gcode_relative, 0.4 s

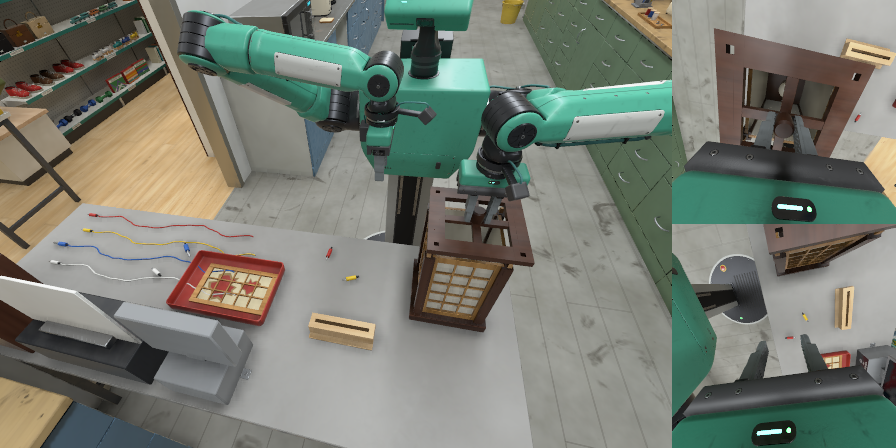R 351 -76 361, 0 1 -100, 100 -1 0, 48. L 453 134 335, 1 0 -100, 0 -100 0, 27. Base. Camera 949 -17 819, -65 -20 -73, -21 97 -8

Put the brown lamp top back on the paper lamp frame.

T1 G91 G1 X-0.9 Y-10.6 Z1.8 A0.2 B0.0 C0.0 S48.5
T2 G91 G1 X-6.1 Y-7.3 Z-0.5 A0.0 B0.0 C0.0 S0.0
